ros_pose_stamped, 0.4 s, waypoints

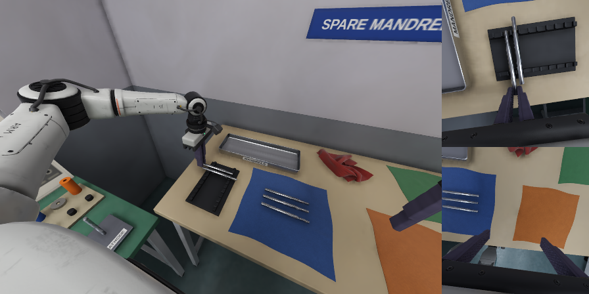R 411 -299 1030, 0 0 -100, 0 -100 0, 128. L 508 294 883, 0 0 -100, -100 -1 0, 11. Base. Head 25 40. Camera 147 36 1331, 69 32 -64, 42 -91 0
right_pose: {position: {x: 0.4107, y: -0.2989, z: 1.0298}, orientation: {x: -1.000, y: 0.000, z: 0.000, w: 0.000}}
right_gripper: {position: 0.1280}
left_pose: {position: {x: 0.5076, y: 0.2941, z: 0.8828}, orientation: {x: -0.712, y: 0.702, z: 0.002, w: 0.001}}
left_gripper: {position: 0.0110}
base: {forward: 0.0000, left: 0.0000, turn_left: 0.000}
head: {pan: 0.436, tilt: 0.697}

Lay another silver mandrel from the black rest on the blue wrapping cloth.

left_pose: {position: {x: 0.5071, y: 0.2887, z: 0.9133}, orientation: {x: -0.711, y: 0.703, z: 0.002, w: 0.001}}
left_gripper: {position: 0.0000}
base: {forward: -0.0001, left: 0.0000, turn_left: 0.000}
